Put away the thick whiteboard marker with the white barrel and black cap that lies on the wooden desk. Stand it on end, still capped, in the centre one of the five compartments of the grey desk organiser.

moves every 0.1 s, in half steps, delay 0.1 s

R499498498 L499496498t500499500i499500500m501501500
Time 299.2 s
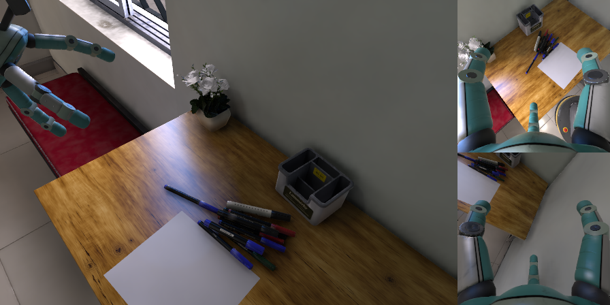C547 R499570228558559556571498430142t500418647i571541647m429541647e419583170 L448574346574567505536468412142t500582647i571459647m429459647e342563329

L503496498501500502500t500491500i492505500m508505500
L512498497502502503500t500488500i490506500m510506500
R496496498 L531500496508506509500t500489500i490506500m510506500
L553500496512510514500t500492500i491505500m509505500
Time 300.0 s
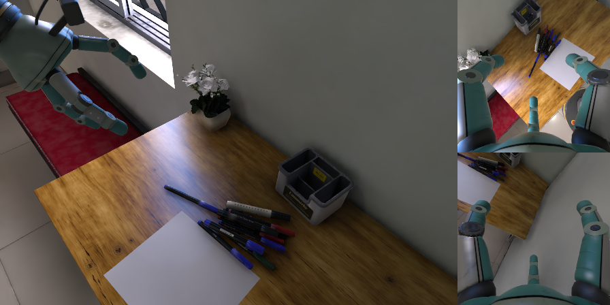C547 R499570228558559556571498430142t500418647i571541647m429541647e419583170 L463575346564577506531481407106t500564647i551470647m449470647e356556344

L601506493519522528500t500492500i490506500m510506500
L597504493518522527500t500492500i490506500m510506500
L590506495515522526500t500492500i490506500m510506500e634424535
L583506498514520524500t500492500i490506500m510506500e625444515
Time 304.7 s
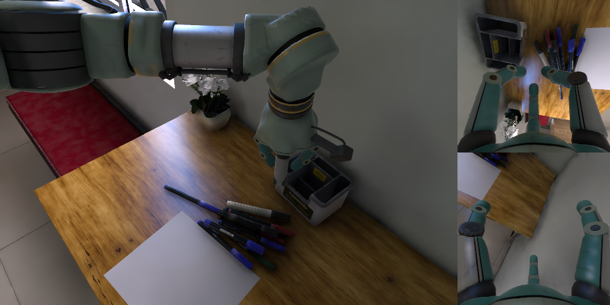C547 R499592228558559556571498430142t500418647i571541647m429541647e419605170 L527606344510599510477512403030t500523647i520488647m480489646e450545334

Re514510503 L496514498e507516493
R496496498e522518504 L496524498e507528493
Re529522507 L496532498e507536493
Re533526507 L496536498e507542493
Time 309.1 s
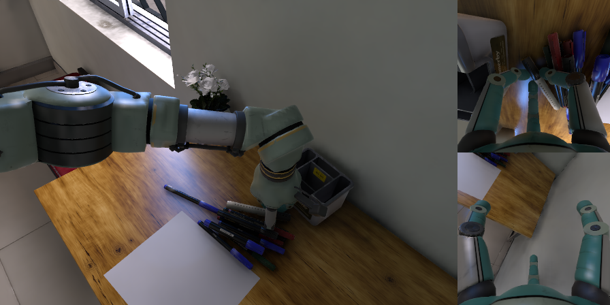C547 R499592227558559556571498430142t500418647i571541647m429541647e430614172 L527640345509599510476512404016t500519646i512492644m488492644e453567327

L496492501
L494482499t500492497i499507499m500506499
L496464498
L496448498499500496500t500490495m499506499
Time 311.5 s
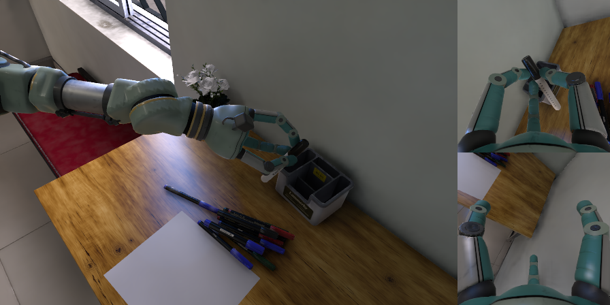C547 R499592228558559556571498430142t500418647i571541647m429541647e430614172 L530599349595531499494513401017t500520646i513492645m487493645e403576356

L536488510502468467500e542658369
L536490507504468473500e564648337
L536490503504466481500e592634299
L534494501504468485500e619604264
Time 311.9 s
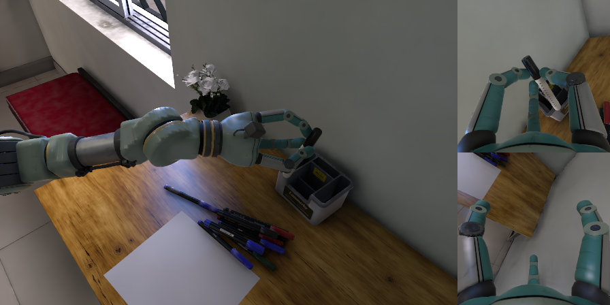C547 R499593228558559556571498430142t500418647i571541647m429541647e430614172 L536597352598512516514513402017t500520646i513492645m487493645e408601337

L533496499502468489500e641556250
L533498499502470492500e658500250
L532498498502470496500e666444269
L535502491502472499500e654408309
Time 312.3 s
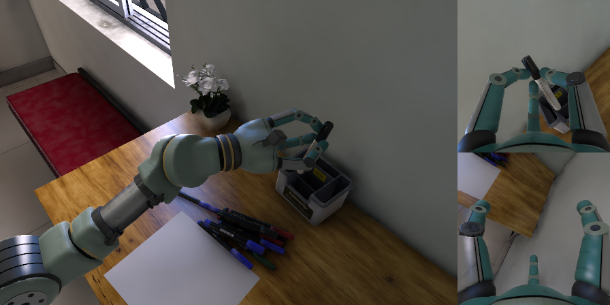C547 R499592227558559556571498430142t500418647i571541647m429541647e430614172 L541596355594505534533513407017t500520646i513492645m487493645e429615298

L537502487500470500500e621398361
L541500489500466500500e590406408
L540494495500462500500e565420442
L532492498500468500500e547438466
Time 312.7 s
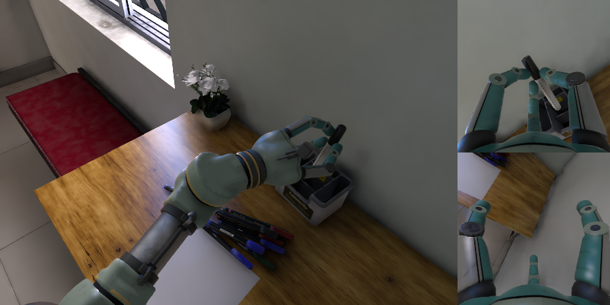C547 R499592227558559556571498430142t500418647i571541647m429541647e430614172 L547598354586505551550513414017t500520646i513492645m487493645e450601271

L521490498500478500500e531458482
L507492500500488500500e519476492
hold
L497494499
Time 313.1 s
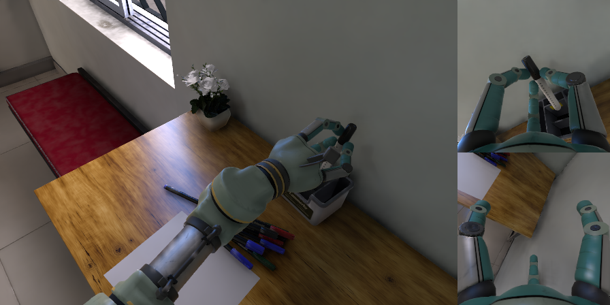C547 R499593227558559556571498430142t500418647i571541647m429541647e430614172 L551598354579506561560513421017t500520646i513492645m487493645e456593266

hold
hold
L501506497503494498500
L501520497505490497500
L499548496503488498500
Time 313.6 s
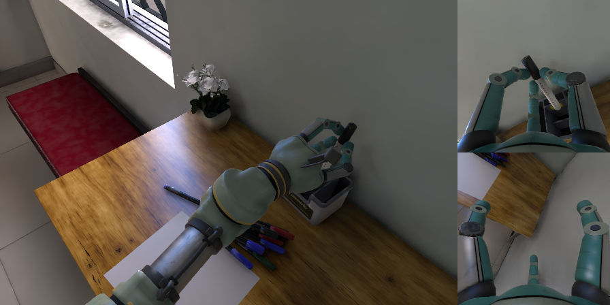C547 R499592228558559556571498430142t500418647i571541647m429541647e430614172 L551599354578505563562513423017t500520646i513492645m487493645e457592266

L497566495
L494576494502496499500
L493570497
L493554497
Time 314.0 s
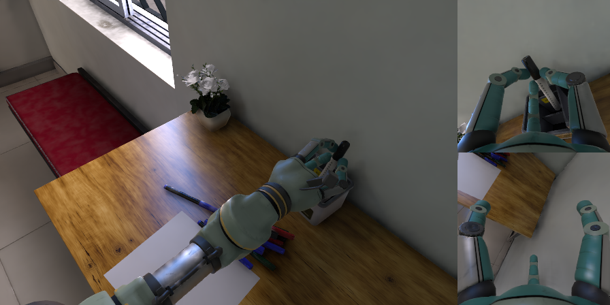C547 R499592228558559556571498430142t500418647i571541647m429541647e430614172 L551610354575503566566514426017t500520646i513492645m487493645e452599271

L495538496
L495524496
L497514495
L496506498
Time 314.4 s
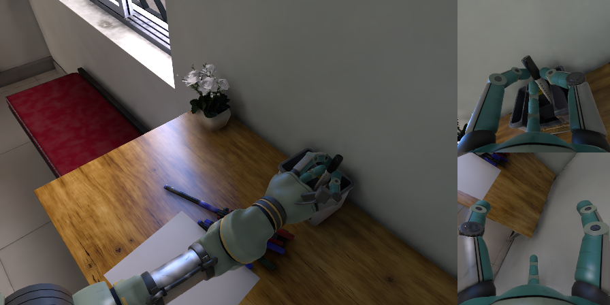C547 R499592228558559556571498430142t500418647i571541647m429541647e430614172 L550618354575503566566514426017t500520646i513492645m487493645e447604277

hold
L497496499
hold
hold
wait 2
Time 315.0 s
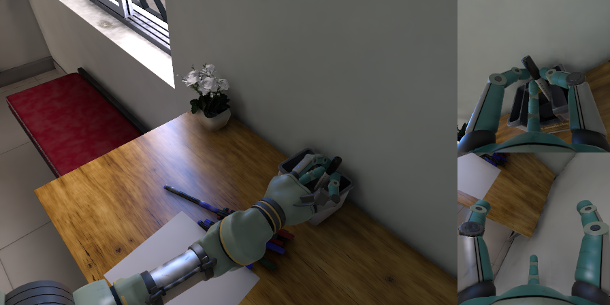C547 R499592228558559556571498430142t500418647i571541647m429541647e430614172 L550618354575503566565514426017t500520646i513492645m487493645e447604278

L499492498
hold
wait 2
Lt500493497i499504498m500503499
Lt500498499i500502500m500501500
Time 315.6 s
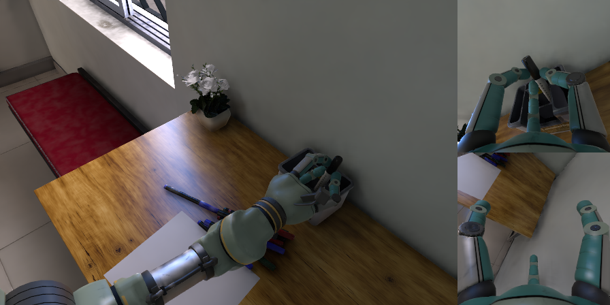C547 R499592228558559556571498430142t500418647i571541647m429541647e430614172 L551618354575503566565514426017t500520646i513492645m487493645e447604278

Lt500501500i501500500m499500500
Lt500502500i502499500m498499500
Lt500503500i503498500m496499500
hold
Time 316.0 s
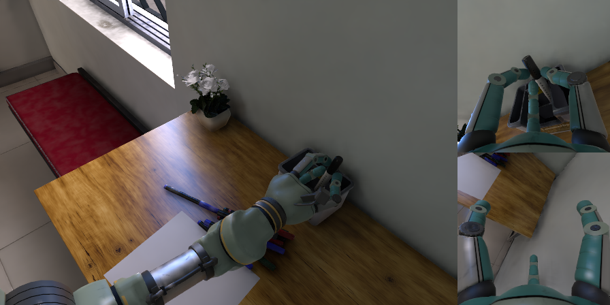C547 R499592228558559556571498430142t500418647i571541647m429541647e430614172 L551618354575503566565514426020t500522646i513491645m487492645e447604278

Lm498499500
Lt500499500i505498501m496498501
L495496496t500500501i505498501m496497502
L487492487m496497502
